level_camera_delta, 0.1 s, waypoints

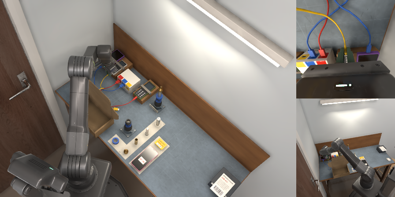R -128 1585 1083, 6 100 5, -70 0 71, 8. Base. Camera 1644, 6 86 50, 100 -7 0

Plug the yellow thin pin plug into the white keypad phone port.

R507499507501500499492 B501500499
